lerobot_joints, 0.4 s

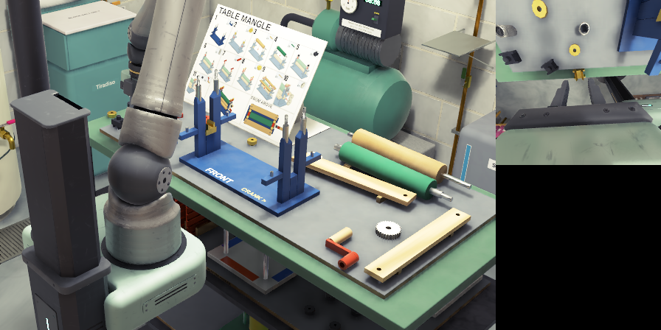R joints -18 30 42 111 -18 51 67, 311 365 97, -11 0 -99, 3 -100 0, 37. Torso joints 527. Base. Camera -645 -963 904, 62 61 -50, 71 -70 2
{"j1.pos": -17.8, "j2.pos": 30.1, "j3.pos": 41.6, "j4.pos": 111.1, "j5.pos": -18.3, "j6.pos": 50.9, "j7.pos": 66.5, "grip.pos": 33, "t1.pos": 526.6, "forward.pos": 0.0, "left.pos": 0.0, "turn_left.pos": 0.0}

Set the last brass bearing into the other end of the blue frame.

{"j1.pos": -25.2, "j2.pos": 30.0, "j3.pos": 36.2, "j4.pos": 118.0, "j5.pos": -26.8, "j6.pos": 40.1, "j7.pos": 76.6, "grip.pos": 33, "t1.pos": 526.4, "forward.pos": 0.0, "left.pos": -0.1, "turn_left.pos": 0.0}
